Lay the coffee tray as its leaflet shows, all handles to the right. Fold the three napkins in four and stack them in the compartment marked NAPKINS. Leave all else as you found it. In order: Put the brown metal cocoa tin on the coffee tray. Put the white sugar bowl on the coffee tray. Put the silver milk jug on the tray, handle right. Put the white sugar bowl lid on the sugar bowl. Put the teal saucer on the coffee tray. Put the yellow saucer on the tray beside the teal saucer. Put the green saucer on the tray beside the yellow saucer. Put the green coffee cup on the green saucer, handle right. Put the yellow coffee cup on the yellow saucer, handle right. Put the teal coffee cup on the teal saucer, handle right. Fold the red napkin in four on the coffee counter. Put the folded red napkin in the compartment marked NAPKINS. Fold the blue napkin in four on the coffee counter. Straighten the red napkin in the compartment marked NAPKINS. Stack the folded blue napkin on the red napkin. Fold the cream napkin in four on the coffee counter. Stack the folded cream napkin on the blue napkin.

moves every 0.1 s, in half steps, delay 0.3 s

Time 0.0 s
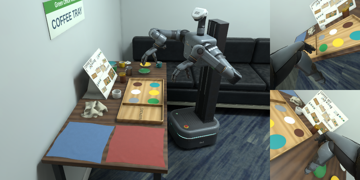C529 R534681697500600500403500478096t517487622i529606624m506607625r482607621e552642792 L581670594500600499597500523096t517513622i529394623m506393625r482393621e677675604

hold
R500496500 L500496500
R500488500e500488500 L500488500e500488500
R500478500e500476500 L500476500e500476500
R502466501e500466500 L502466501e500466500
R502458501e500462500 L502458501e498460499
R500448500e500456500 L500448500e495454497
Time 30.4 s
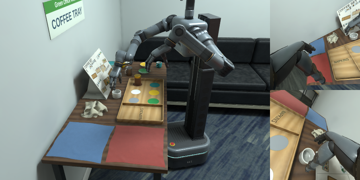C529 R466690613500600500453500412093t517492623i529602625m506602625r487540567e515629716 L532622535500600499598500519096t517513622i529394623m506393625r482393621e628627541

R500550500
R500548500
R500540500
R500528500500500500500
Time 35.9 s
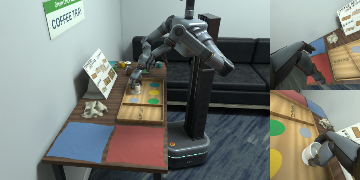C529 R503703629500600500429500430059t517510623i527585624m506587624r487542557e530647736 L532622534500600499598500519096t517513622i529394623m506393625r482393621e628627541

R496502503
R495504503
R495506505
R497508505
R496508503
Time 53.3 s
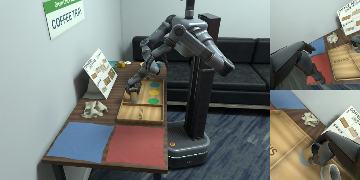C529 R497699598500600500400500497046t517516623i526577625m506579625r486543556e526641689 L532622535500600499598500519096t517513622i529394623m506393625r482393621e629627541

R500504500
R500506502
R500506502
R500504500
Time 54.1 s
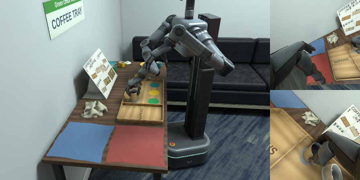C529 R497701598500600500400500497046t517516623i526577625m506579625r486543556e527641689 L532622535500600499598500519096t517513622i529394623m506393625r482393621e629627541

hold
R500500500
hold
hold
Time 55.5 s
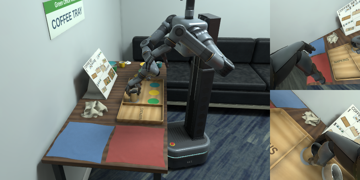C529 R497701598500600500400500497051t517513623i527579625m506582625r486543556e527641689 L532622535500600499598501519096t517513622i529394623m506393625r482393621e629627541

Rr500499505
Rr500499505
Rr500499504
Rr500499503
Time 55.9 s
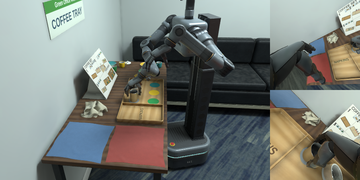C529 R497701598500600500400500497072t517502624i528591625m506592625r487542561e527641689 L532622535500600499598500519096t517513622i529394623m506393625r482393621e629627541

hold
hold
Re507508503
Re521526502
Re531538502
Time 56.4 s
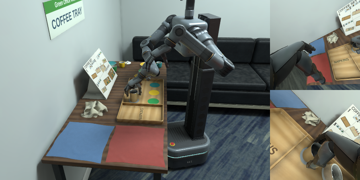C529 R497701598500600500400500497074t517501623i528592625m506592625r487540566e527641689 L532622535500600499598500519096t517513622i529394623m506393625r482393621e629627541

Re536540498
R500494502e532530497
R500482502e514512499
R500470500
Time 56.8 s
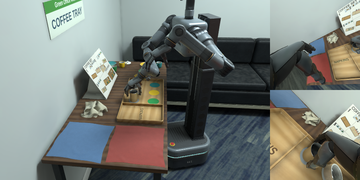C529 R497701598500600500400500497074t517501623i528592625m506592625r487540567e531646689 L532622535500600499598500519096t517513622i529394623m506393625r482393621e628627541

R498456500
R498442500
R498428502
R499424516
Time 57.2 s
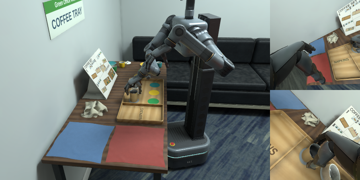C529 R497697598500600500400500497074t517501623i528592625m506592625r487540567e535650689 L532622535500600499598501519096t517513622i529394623m506393625r482393621e629627541

R497432546500498500500
R495452575
R493478593500498500500
R493498602
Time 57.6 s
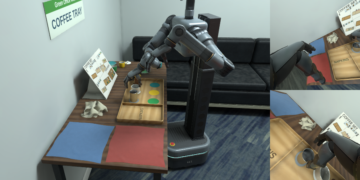C529 R497682599500600500400500497074t517501623i528592625m506592625r487540567e532648690 L532622534500600499598500519096t517513622i529394623m506393625r482393621e629627541

R493504604502498500500
R493504604502496500500
R493504602
R495504603500498498500e521500600
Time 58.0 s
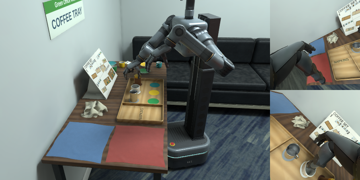C529 R496676618499600500400499495074t517501623i528592625m506592625r487540567e531652707 L532622535500600499598500519096t517513622i529394623m506393625r482393621e629627541

R493502604500496498500e523492601
R493502602502496500500e531488598
R493502602e539482596
R493502602500498500500
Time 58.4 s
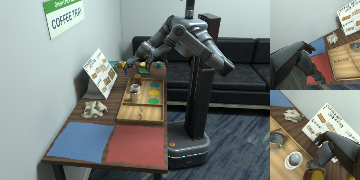C529 R494677641500600499400500493074t517501623i528592625m506592625r487540567e535654729 L532622534500600499598501519096t517513622i529394623m506393625r482393621e629627541

R493502602500496500500
R493502604
R493504602502498500500
R493504602e558440582
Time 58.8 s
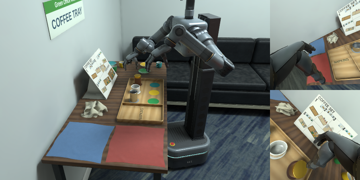C529 R493677663500600500401500490074t517501623i528592625m506592625r487540567e544650751 L532622535500600499598500519096t517513622i529394623m506393625r482393621e629627541

R493502602500498500500
R493502604500498500500
R493502604500498500500
R493502604500498500500
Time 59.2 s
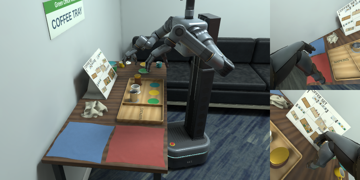C529 R491678686500600500401500488074t517501623i528592625m506592625r487540567e557640770 L532622535500600499598500519096t517513622i529394623m506393625r482393621e629627541

R493502604500496500500
R493502602
R495502601502498500500
R495502603502498500500
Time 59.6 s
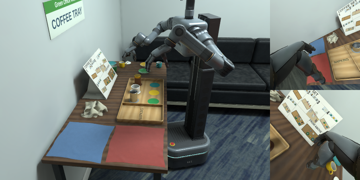C529 R490678709500600500401500486074t517501623i528592625m506592625r487540567e571622783 L532622535500600499598501519096t517513622i529394623m506393625r482393621e629627541

R493502604500498500500
R493502604500498500500
R493502604502498500500
R493502604502498500500
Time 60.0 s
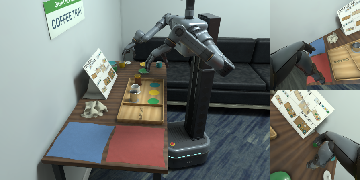C529 R489678731500600500401500483074t517501623i528592625m506592625r487540567e584607787 L532622535500600499598500519096t517513622i529394623m506393625r482393621e629627541

R493502604502498500500e526508499
R493506602500498500500e524532497
R494516597500496500500
R493530585
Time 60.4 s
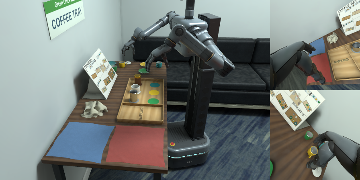C529 R487679754500600499402500481074t517501623i528592625m506592625r487540567e591602788 L532622535500600499598501519096t517513622i529394623m506393625r482393621e629627541

R492550561
R489560537
R492558518
R496550509
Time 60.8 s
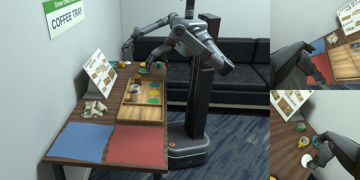C529 R485682775500600499402500479074t517501623i528592625m506592625r487540567e594606787 L532622535500600499598501519096t517513622i529394623m506393625r482393621e629627541

R497538505
R498524502
R500512500
hold
